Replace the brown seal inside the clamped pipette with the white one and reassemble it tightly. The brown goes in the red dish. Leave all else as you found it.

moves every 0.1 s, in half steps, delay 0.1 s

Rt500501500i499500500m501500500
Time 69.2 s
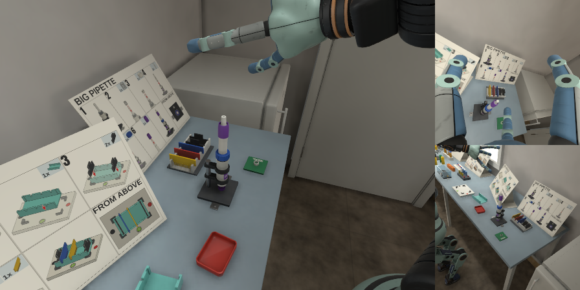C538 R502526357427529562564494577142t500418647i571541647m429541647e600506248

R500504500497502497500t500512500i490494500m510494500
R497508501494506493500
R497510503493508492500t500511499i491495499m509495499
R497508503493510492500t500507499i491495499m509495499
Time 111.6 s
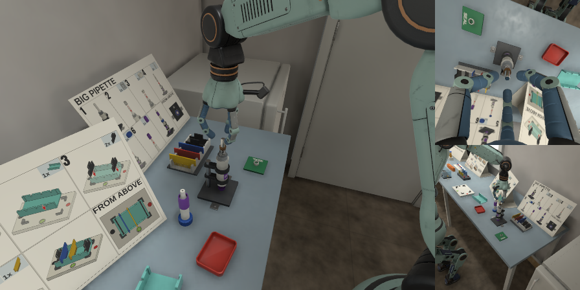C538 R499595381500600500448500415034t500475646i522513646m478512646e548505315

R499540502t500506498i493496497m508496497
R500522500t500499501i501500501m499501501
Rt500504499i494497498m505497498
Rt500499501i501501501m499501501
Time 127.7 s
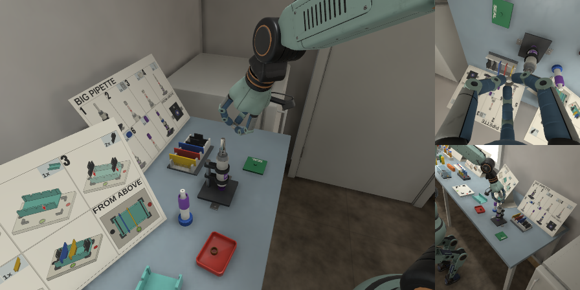C538 R505587385482595526444512418012t500488645i515508645m488507644e558498302

R469512481458494472500
R484522491474498484500
R495516496488500492500
Ri493494496m505496497
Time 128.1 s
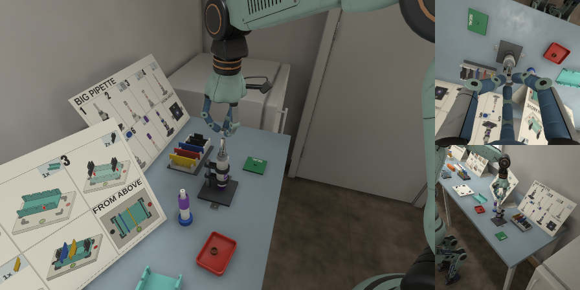C538 R500589381500600501448501415012t500488645i515508645m488507644e550503313

hold
hold
hold
hold
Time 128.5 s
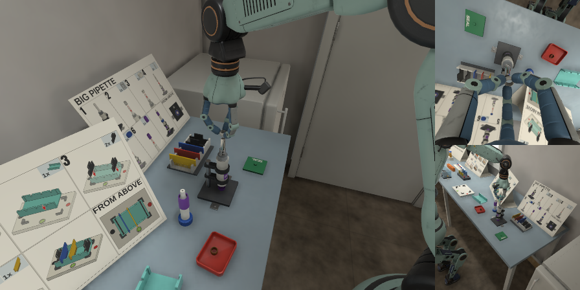C538 R500589381500600500448500415012t500488645i515508645m487507644e550503313

hold
R500510504
R501518507
R500522504
R499522502
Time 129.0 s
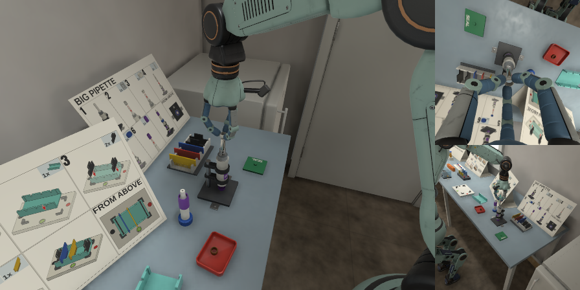C538 R500593382500600500447500415012t500488645i515508645m487507644e549504315

R500524500
R500524500
R499524502
R499522502
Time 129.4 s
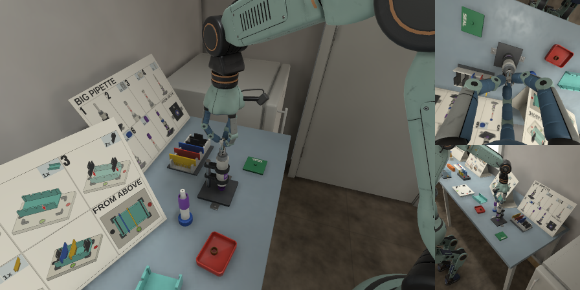C538 R500598382500600500448500415012t500489645i516508645m488507644e548505316

R500520500
R500518500t500504498i494495497m502496498
R499510502
hold
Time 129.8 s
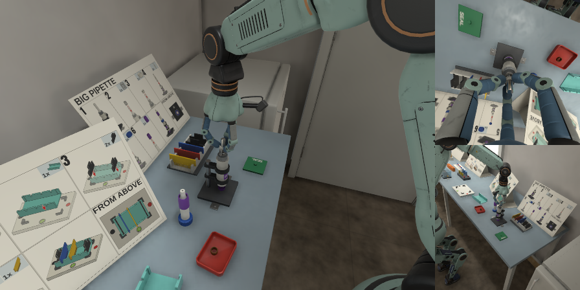C538 R500601382500600500448500415013t500489645i516508645m487506644e547505317

Rt500505498i493494496m504497498
Ri492493496
Rt500504498i494495497
Rt500501499i498498499m501499499
Rt500499500i501501500m499500500
Rt500497500i503502500m497502500
Rt500496500i503502500m496502500
hold
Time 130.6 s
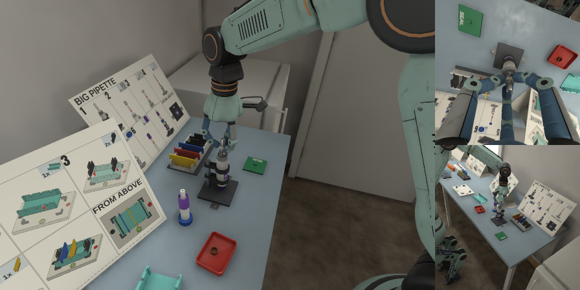C538 R500601382500600500448500415017t500487645i518510646m486507644e547506317

Rt500496500m500500501
Rt500495501i499500501m499501502
Rt500495501m498502502
Ri499500501
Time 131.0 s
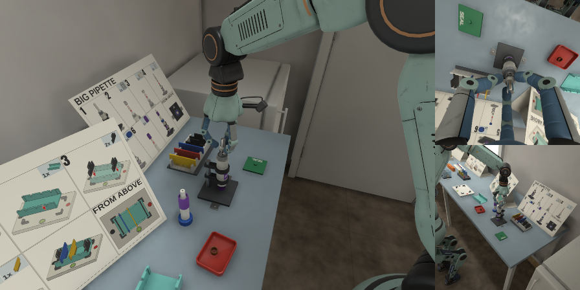C538 R500601382500600500448500415023t500481646i519511646m484508645e547506317

Rm498502501
Rm499502501
hold
R500498500t500494500i505503499m495504500
R500482500t500490500i508505500m492505500
R501466498
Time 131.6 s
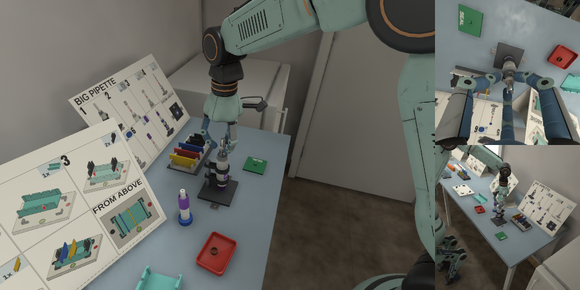C538 R500601382500600500448500415031t500476646i520512646m480512647e547505316

R499454497
R496452494500498500500
R481464480500496500500
R464482459501492498500m499500500
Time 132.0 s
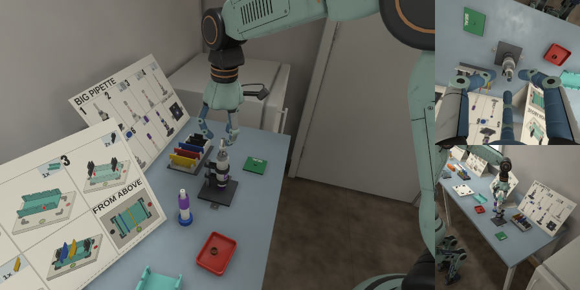C538 R499592381500600500448500415045t500469646i526515647m474515647e549504314

R446504440501490498500
R434524428502488501500
R433542425500490500500
R437556427497490501500
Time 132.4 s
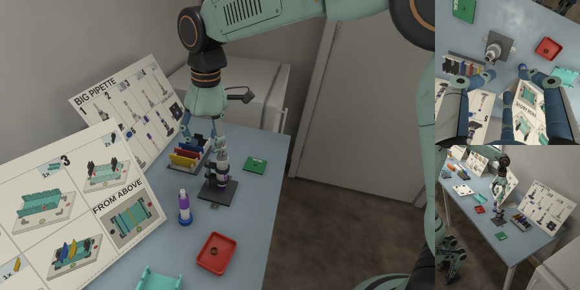C538 R486593367501600502455502411045t500469646i526515647m473515647e546504310

R449566439497492501500
R461570451497494501500
R476556471
R490540489
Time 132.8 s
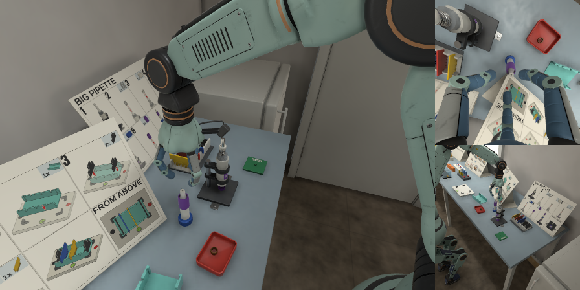C538 R476608355501600500460501408045t500469646i526515647m473515647e540507310

R497520497499500502500
hold
hold
hold
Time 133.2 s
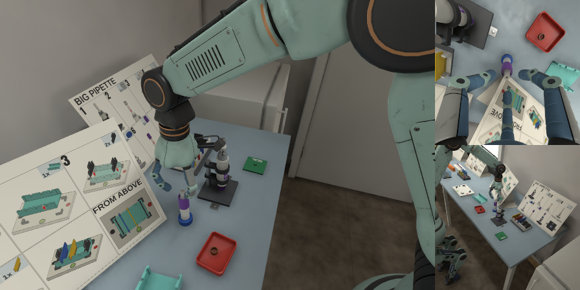C538 R475611354500600500460500408045t500469646i526515647m473515647e539508311

hold
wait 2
R501518503
R500538504
R498556504
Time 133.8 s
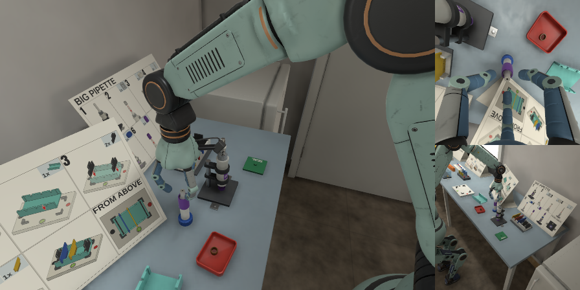C538 R475615354500600500460500408045t500469646i526515647m473515647e537509312

R498570504t500504500i495497500m505498500
R499576502
R500572500t500504500i495497500m505497500
R500558500t500504500i496498500m504497500
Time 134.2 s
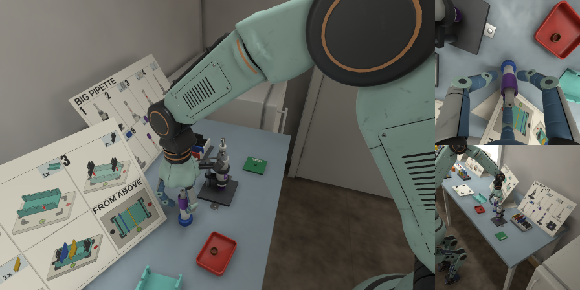C538 R475631355500600500460500408037t500473646i522513647m477514647e531514316

R500538500t500500501i499499499m501499499
R500518500t500504499i493496498m506496498
Rt500503500i499500500m501499500
Rt500506498i493496498m507496498
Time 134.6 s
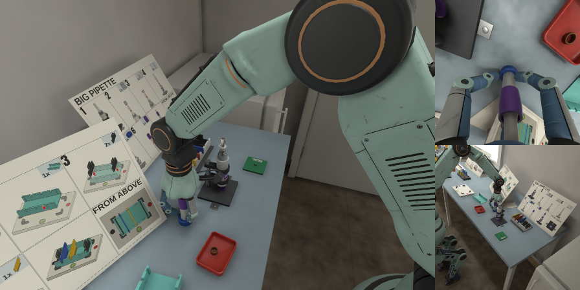C538 R475636354500600500460500408027t500476646i518510646m481510646e529516317

Rt500509497i489494495m511494496
Rt500512495i484490492m516491492
Rt500511495i485491492m515492492
Rt500512495i485492492m515492492
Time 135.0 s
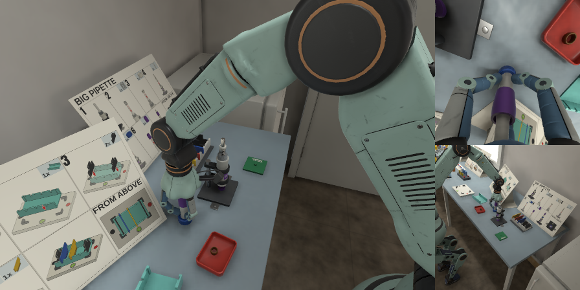C538 R475636355500600500460500408017t500481645i513507644m486508644e529516317

Ri486493492
hold
Ri486492492
hold
hold
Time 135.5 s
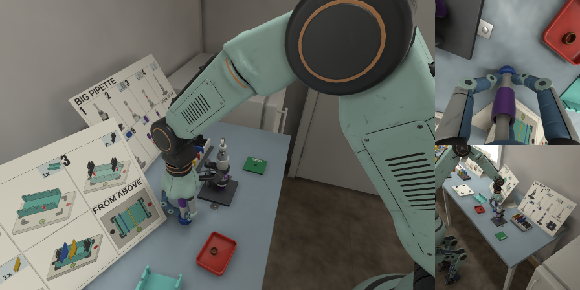C538 R475636355500600500460500408017t500482645i513508644m486508645e529516317

R500482500
R502458501
R505430504
R511408509499502502500
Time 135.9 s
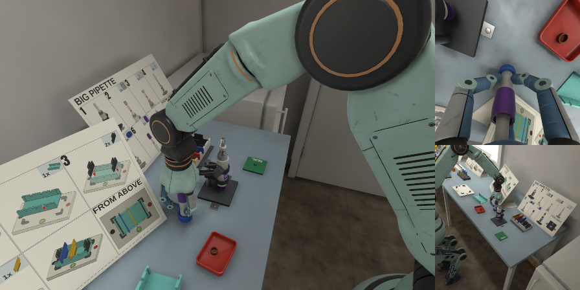C538 R476628355500600500460500408017t500482645i513508644m486508645e533512315

R520392518497504501500
R530384527498506499500
R538386537498508499500
R544392544498510499500
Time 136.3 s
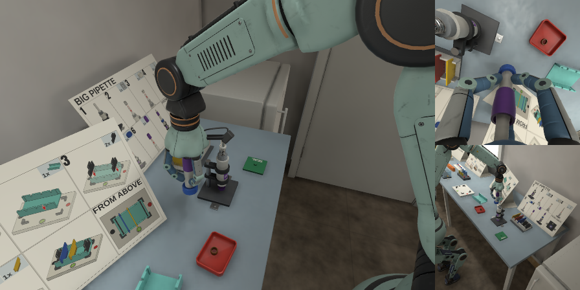C538 R482603361499600499456499410017t500482645i513508644m486508645e544505311

R550398554498510499500
R556410561501508498500
R558426566503508499500
R553450562503506499500
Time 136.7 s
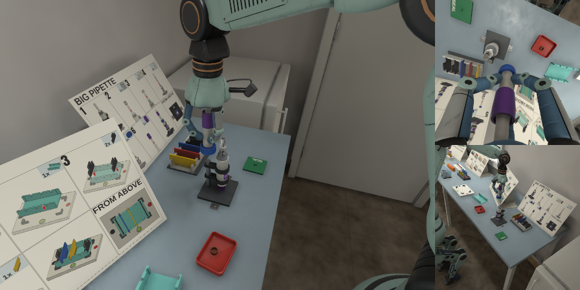C538 R494583374499600499450499414017t500482645i513508644m486508645e550502310

R538480546501504498500
R522504528501502498500
R509510513m514491492
R503504503
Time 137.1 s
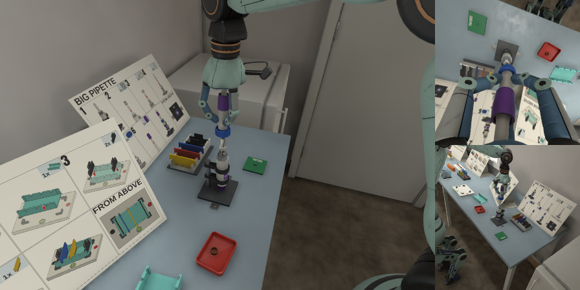C538 R500581381500600499448499415017t500482645i513508644m486508645e551503312

hold
hold
hold
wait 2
R501512498506500501500
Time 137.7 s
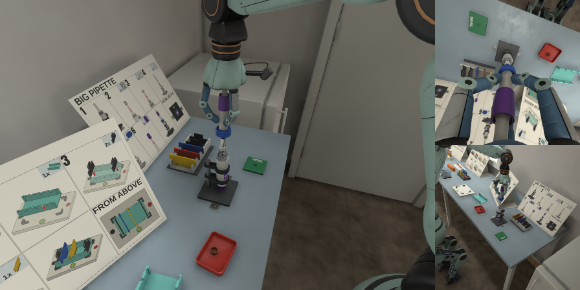C538 R500581381500600500448500414017t500481645i513508644m486508645e551503312

R500526496510500502500i487493493
R500530496506502501500
R501532498
R499532502
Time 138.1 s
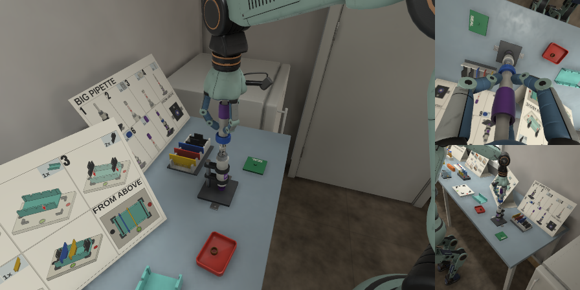C538 R500588380499600504447503415017t500482645i513508644m486508645e551502311

R500534500
R500534500
R500532500
R500528500
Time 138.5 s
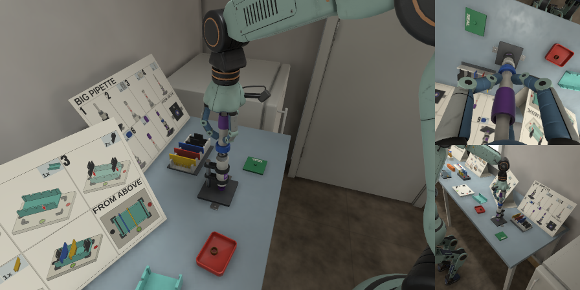C538 R500595381499600504448503415017t500482645i513508644m486508645e550503312

R500524500
R500520500
R500516500
R500508500
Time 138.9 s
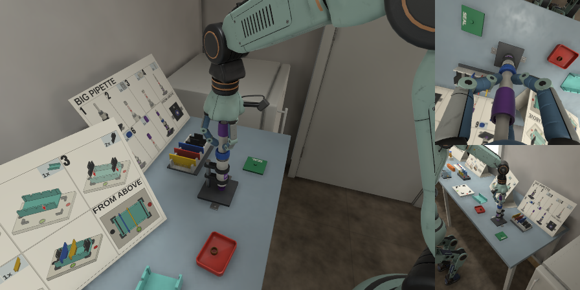C538 R500600380499600504448503415017t500482645i513508644m486508645e549504313

hold
hold
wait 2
Rt500506497i493496497m508495496
Rt500501500i499500500m501500500
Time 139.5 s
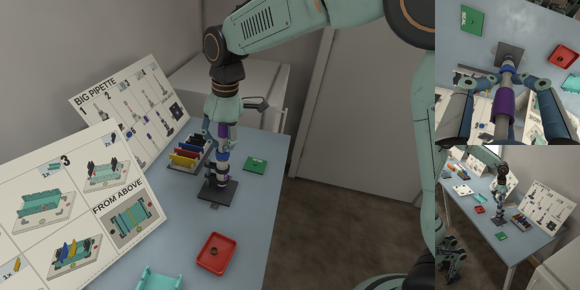C538 R500600380499600504448503415017t500482645i513508645m485508645e549504313

Rt500498500i502501500m498501500
Rt500496500i503502500m497502500
R500502500m497501500
Ri502501500m498501500
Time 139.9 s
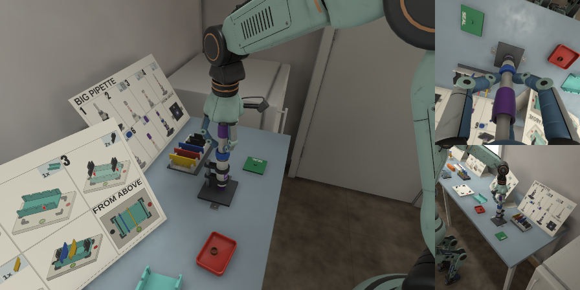C538 R500600380499600504448503415024t500478645i516510645m483510645e549504314

Ri504502500m497502500
Rt500498501i505502501m497502501
Ri505502501m497502501
Rt500497501m497502501
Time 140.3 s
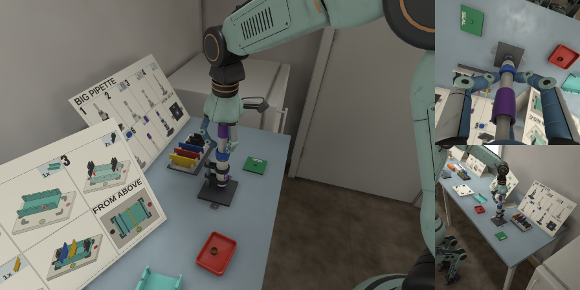C538 R500600380499600504448503415031t500476646i520512646m480511646e549504314

Ri502501501
hold
hold
R502500505489486506500t500491500i508505500m492505500
R502500510475470511500i508505500
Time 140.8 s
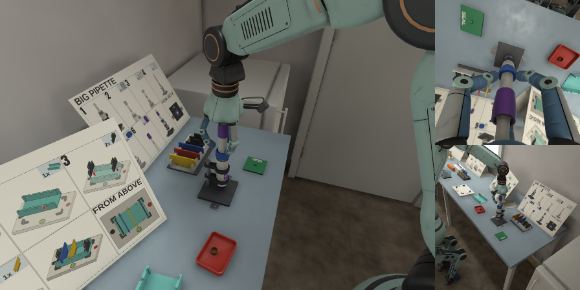C538 R500600381498600501451500413038t500473646i523513646m477513646e549504315

R502504514467462514500
R502506514466460513500
R500510513465458508500
R497516512467458505500
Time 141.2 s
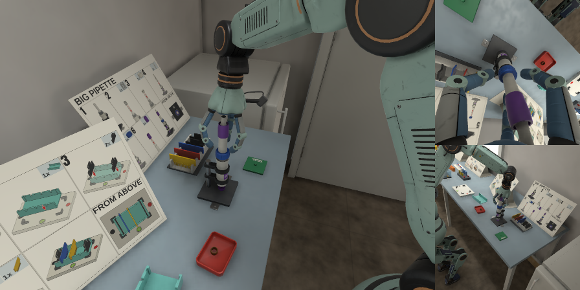C538 R500601383494596474480474406053t500465646i530517646m470517646e545511328

R494520508470456504500
R495522502473454501500
R496524498483458499500
R495522496492468498500
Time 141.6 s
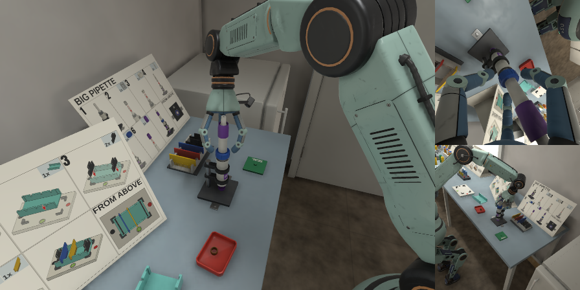C538 R499606383505590456511456411053t500465646i530517646m470517646e538522339

R500514496496482498500
R501504498t500504500i497498500m503498500
Rt500503499i495497498m504497499
Rt500503500i497498500m503498500
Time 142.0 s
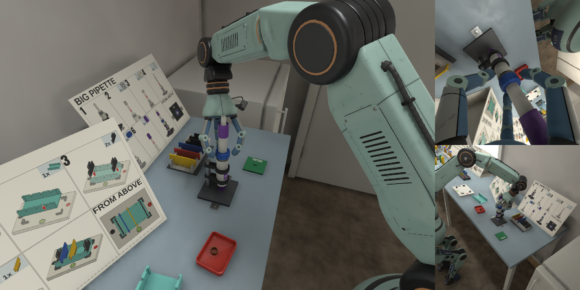C538 R499607383509589455517454413048t500468646i528516646m472516646e537524340

Rt500504499i494497498m506497498
Rt500501501i500500501m500500501
Rt500504500i494497499m506497499
Rt500499501i502501501m498501501
hold
Rm497502501
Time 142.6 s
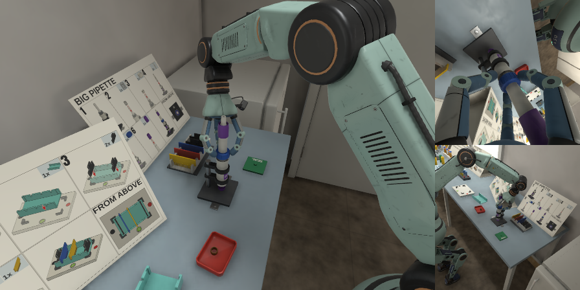C538 R499607383509589455517454413045t500470647i527515646m473515646e537524340

hold
Rt500499500m500501500
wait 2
Rt500512500i490494500m510494500
hold
R498500499t500511500i490494500m510494500
R498500499499500502500t500500498i495498497m505497497
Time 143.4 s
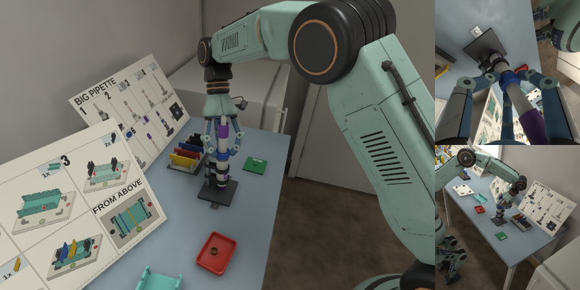C538 R499607383509589455517454413035t500477648i524513648m477513648e537524340

Rt500506495i486493492m512493493
Rt500512492i479489487m519489488
Rt500513494i479489489
Ri479490490m519491491
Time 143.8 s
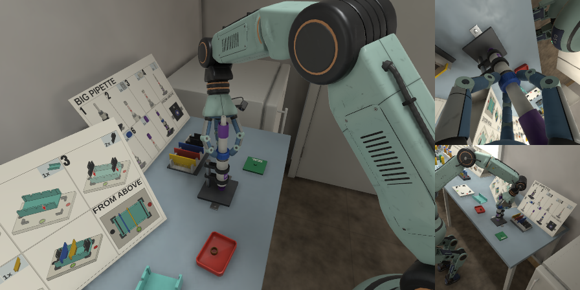C538 R499608382509589455518454413033t500478645i524512646m478512646e537524340

R499498502500502500500
R501498503500522500500
R504500502500548500500i479491490m519492491
R508500502502578501500
R509498500500600500500
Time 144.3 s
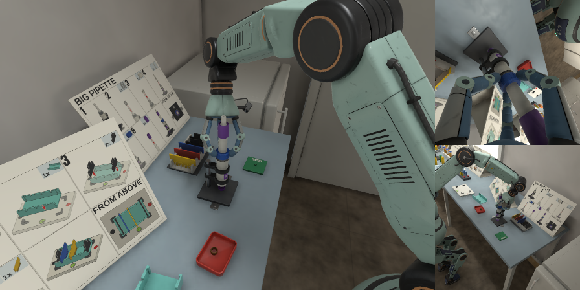C538 R500608382497589454495454411033t500478645i524512646m478512646e542519339

R510498498500610500500
R509498495500612500500
R506498492500610500500
R504498491498610499500
